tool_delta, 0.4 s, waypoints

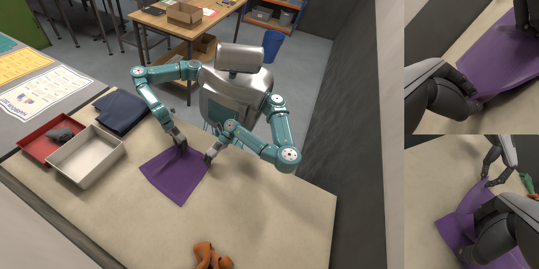R -61 862 591, 1 100 -1, 78 -1 -62, 34, tips 15 22 124, 21 71 126, 4 71 126. L 98 856 491, -11 98 -13, 62 18 76, 0, tips 16 -41 123, 20 -56 125, 5 -55 124. Base. Camera 1684, 6 79 61, 100 -7 0

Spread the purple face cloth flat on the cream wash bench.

R496493500500500489513t500492500i500508500m500508500 Lt501484494i500512495m500504498 B500500500
